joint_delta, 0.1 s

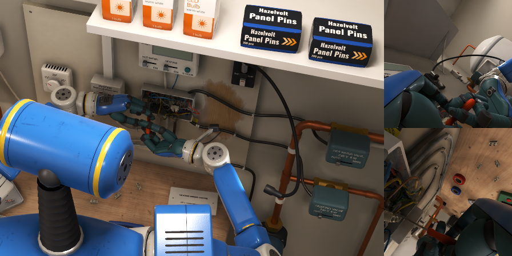R joints 22 38 -20 94 117 -48 115, 607 -86 294, 35 77 53, 9 54 -84, 0, tips 11 42 123, 17 48 124, 7 46 63. L joints 49 16 -26 61 124 -63 -88, 624 -93 293, 5 -83 -56, 9 56 -82, 12, tips 15 -28 124, 15 -65 125, 6 -44 74. Torso joints 752. Camera -590 -215 1515, 70 0 -71, 6 -100 6

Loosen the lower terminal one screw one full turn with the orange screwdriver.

R500500500499500500499500t509521491i505480489m500499500 L500499500498500500499495t500496500i500504500m500500500
